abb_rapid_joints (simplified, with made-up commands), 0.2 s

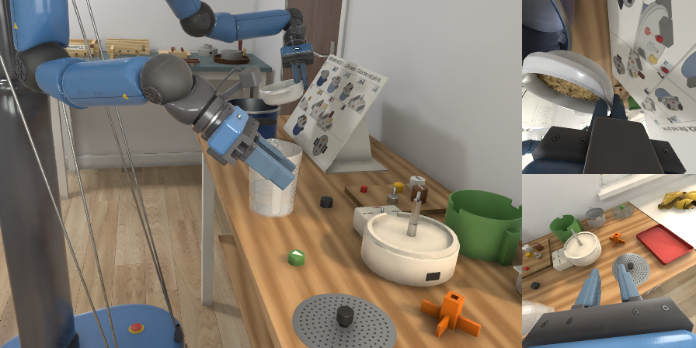R joints 34 -12 113 30 -55 142, 490 -383 214, 81 -5 -59, -6 -100 0, 32. L joints 34 27 69 39 -106 63, 553 369 202, 18 -60 -78, 98 5 19, 11. Torso joints 839. Base. Camera 464 -1072 488, -1 93 -37, 100 3 5
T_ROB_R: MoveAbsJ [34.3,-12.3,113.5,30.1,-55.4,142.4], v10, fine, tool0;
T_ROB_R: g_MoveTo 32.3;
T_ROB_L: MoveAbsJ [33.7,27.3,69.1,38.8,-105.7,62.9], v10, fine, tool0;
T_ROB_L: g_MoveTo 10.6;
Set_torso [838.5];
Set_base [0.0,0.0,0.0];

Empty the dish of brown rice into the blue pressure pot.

T_ROB_R: MoveAbsJ [34.4,-12.3,113.5,30.2,-55.4,142.3], v10, fine, tool0;
T_ROB_L: MoveAbsJ [33.7,27.5,69.2,38.7,-106.2,63.3], v10, fine, tool0;
T_ROB_L: g_MoveTo 0.0;
